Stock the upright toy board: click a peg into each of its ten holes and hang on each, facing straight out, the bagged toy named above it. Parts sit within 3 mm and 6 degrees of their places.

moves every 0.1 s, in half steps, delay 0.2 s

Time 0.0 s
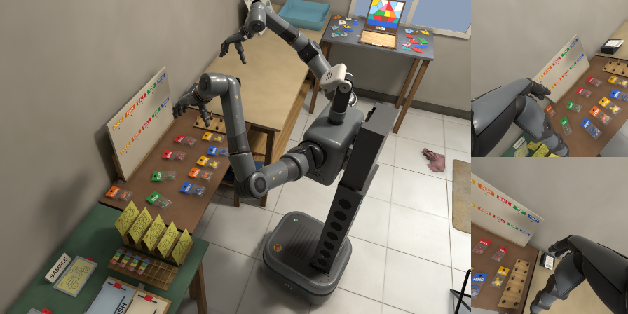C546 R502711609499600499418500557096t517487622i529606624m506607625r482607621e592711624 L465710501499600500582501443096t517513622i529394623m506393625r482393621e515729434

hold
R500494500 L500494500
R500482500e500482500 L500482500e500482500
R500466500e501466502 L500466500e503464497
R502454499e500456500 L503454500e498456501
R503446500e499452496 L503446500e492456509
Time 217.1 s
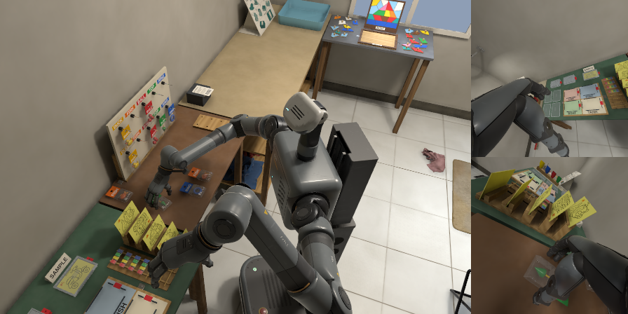C546 R421825491500600499439499421075t517500624i528591625m506591625r483591621e511768555 L470688342500600500599500513096t517513622i529394623m506393625r482393621e553707325

R500504500i500496500m500495500r500496500
R500502500t499502500i500496500m500495500r500496500
Ri500496500m500495500r500496500
Ri500496500m500495500r500495500
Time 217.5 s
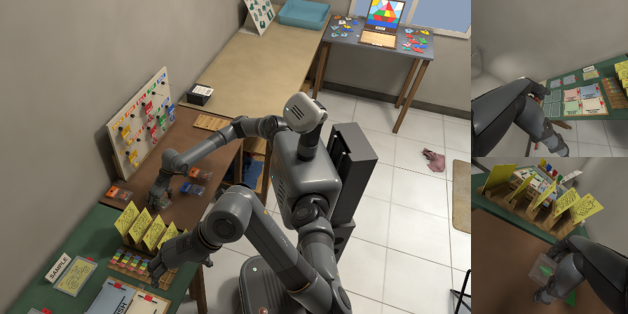C546 R421828491500600500439500421068t517502624i527587625m506585625r484587621e512769555 L470688342500600499599501513096t517513622i529394623m506393625r482393621e553707325

Rt500501500i500496500m500495500r500495500
Ri500496500m500494500r500495500
Rt500501500i500495500m500494500r500495500
Ri500495500m500494500r500495500
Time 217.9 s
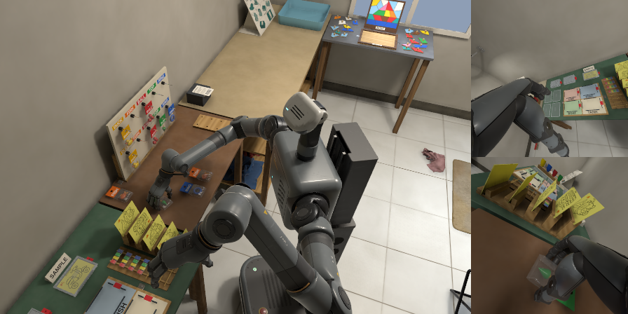C546 R421828491500600500439500421061t516503624i527583625m506580625r484582621e512769555 L470688342500600499599500513096t517513622i529394623m506393625r482393621e553707325

Rt500497499i500495499m500500499r500495500
Ri499494499r500494500
Ri500495500r501494500
Rr501494500
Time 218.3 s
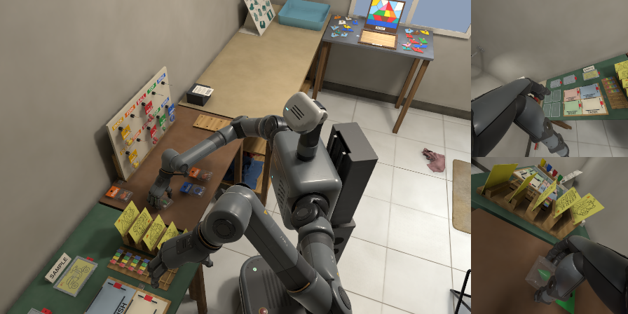C546 R421828491500600500439500421057t516502624i526576625m506575625r485575621e512769555 L470688342500600499599500513096t517513622i529394623m506393625r482393621e553707325

Rt500503500i500501500r500498500
Rt500508501i500499500m500499500
Rt500511501i500498499m500498500
Rr500499499
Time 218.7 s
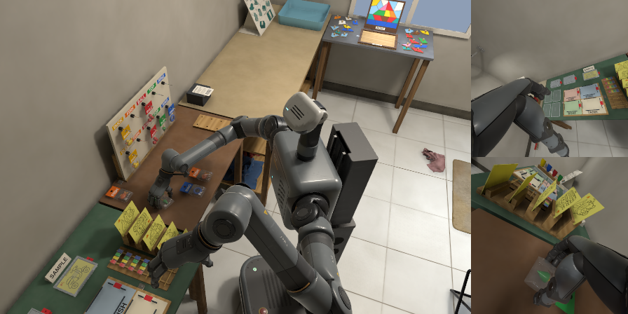C546 R421828491500600500439500421058t517500623i526573625m506576624r485570622e512769555 L470688342500600499599500513096t517513622i529394623m506393625r482393621e553707325

Rt500509500i500495499m500498500r500497499
hold
hold
hold
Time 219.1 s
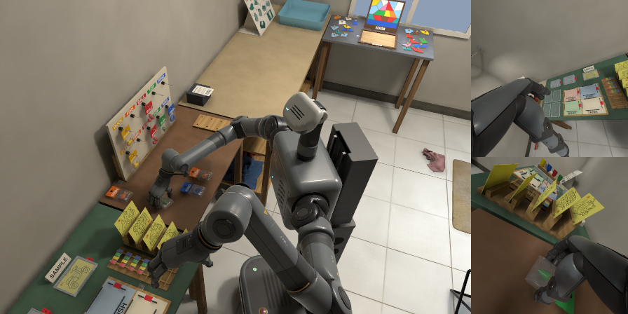C546 R421828491500600500439500421054t517503624i526574624m506574624r485572621e512769555 L470688342500600499599500513096t517513622i529394623m506393625r482393621e553707325

R502476499
R504452502500500503500
R509436524502504512500
R514432553502510522500
R514438584503514536500
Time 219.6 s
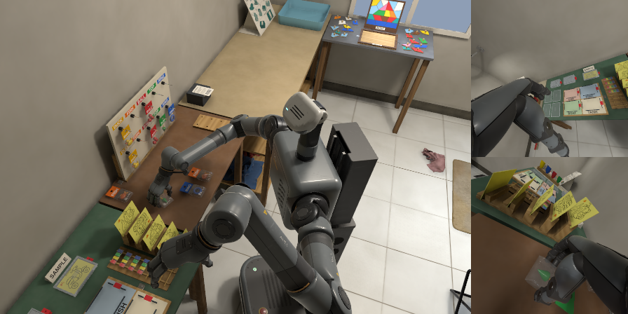C546 R421823491499600500439499421054t517503623i526574624m506574624r485571621e512767556 L470688342500600500599500513096t517513622i529394623m506393625r482393621e553707325

R516446608506518549500
R516452615510516554500
R516454615517512553500
R513456615523510551500
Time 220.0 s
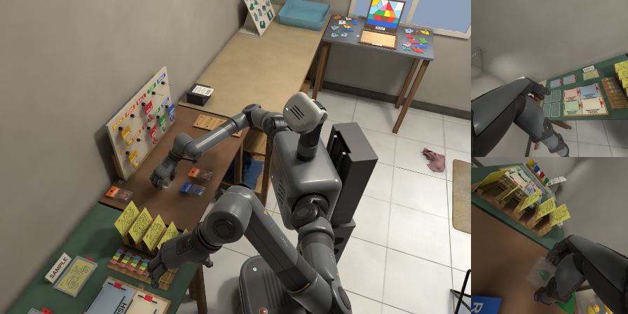C546 R423809508474596504433485427054t517503623i526574624m506574624r485571621e529761568 L470688342500600500599500513096t517513622i529394623m506393625r482393621e553707325

R512458616527510550500
R512458616532506549500
R512460616535504546500
R510460618541500544500
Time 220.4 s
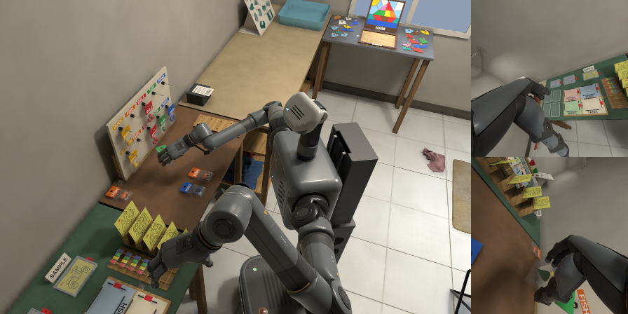C546 R426798533440577521436470429054t517503623i526573624m506574624r485571621e552761571 L470688341500600500599500513096t517513622i529394623m506393625r482393621e553707325

R510462618545498540500
R509464616545494536500
R509464613545490533500
R508464612548486531500
